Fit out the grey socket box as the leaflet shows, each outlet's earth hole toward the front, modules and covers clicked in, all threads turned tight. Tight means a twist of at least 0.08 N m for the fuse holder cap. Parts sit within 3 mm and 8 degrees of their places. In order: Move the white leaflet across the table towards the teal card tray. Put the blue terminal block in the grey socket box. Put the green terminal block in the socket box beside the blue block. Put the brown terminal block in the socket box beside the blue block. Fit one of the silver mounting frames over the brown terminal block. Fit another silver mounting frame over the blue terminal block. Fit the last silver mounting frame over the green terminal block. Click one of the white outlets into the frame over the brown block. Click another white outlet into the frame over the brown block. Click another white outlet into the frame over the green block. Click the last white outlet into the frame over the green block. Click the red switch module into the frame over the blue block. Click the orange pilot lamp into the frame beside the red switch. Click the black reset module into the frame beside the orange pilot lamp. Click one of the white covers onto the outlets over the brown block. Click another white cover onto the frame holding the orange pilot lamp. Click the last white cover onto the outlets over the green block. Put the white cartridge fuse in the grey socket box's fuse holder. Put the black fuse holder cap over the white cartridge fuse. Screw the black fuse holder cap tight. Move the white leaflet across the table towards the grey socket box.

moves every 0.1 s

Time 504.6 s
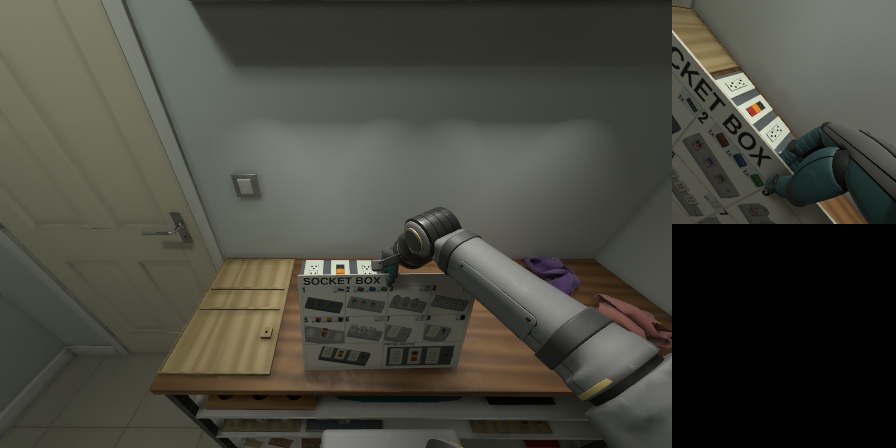C535 R533602339501599487491513599000t514534604i521544605m506543605e565559246

R499506525491501499500t502529483i495484492m498486491
R499508526490501499500
R499509524490501499500
R500509523490501499500
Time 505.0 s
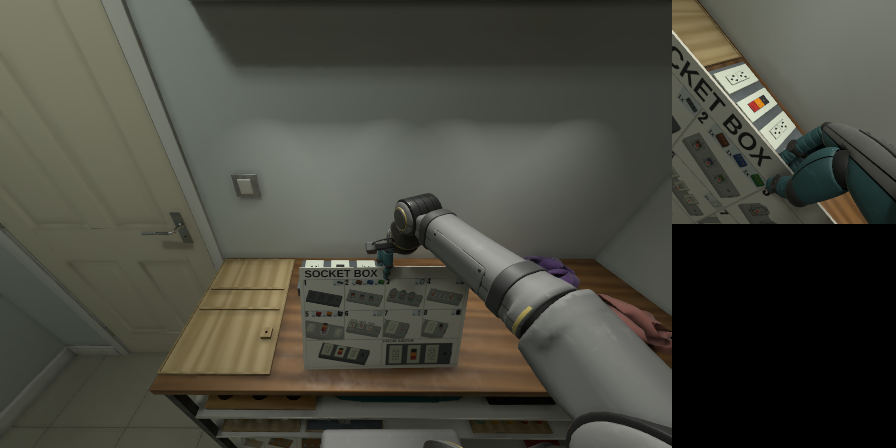C535 R532605347502597476492525597000t514535604i521544605m505543605e555555257

R500509521491501499500
R499508519493501500500
R500507516494501500500
R500505513496500500500
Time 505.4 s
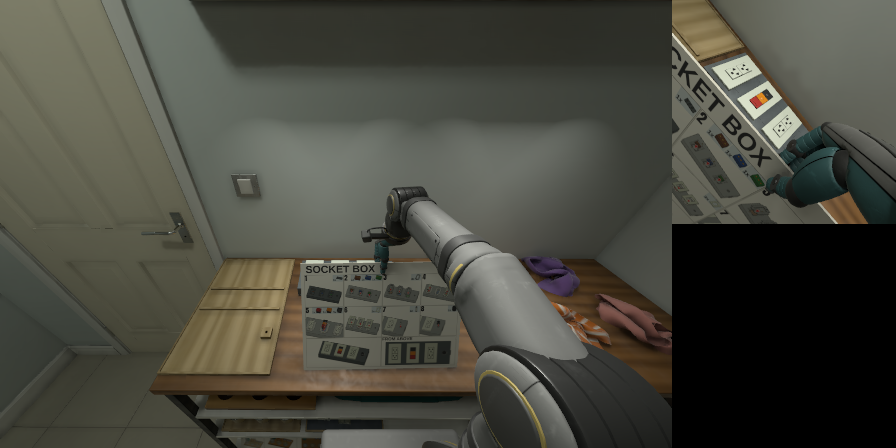C535 R532608353502594466494534594000t514535604i521544605m505544605e543554266

R500504509497500500500
R500502506498500500500
hold
R501500502
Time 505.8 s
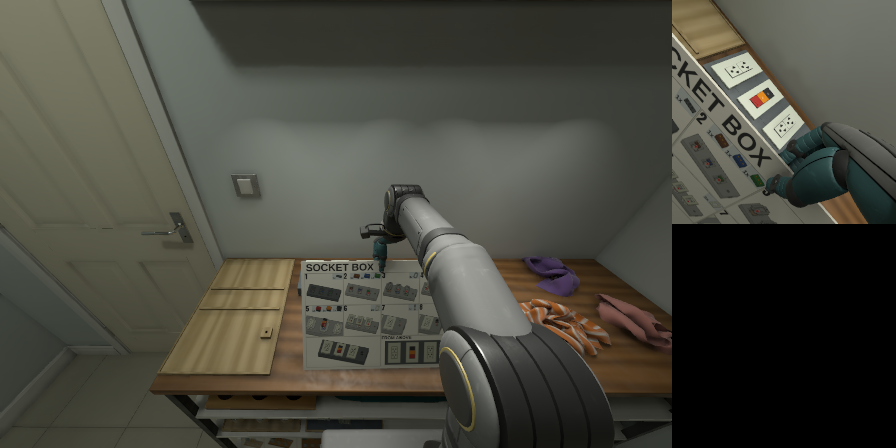C535 R532609355502593463494537593000t514535604i521544605m505544605e537555270

hold
hold
hold
Rt502523489i496487494m499489493
Rt500508497i498496498m500496498
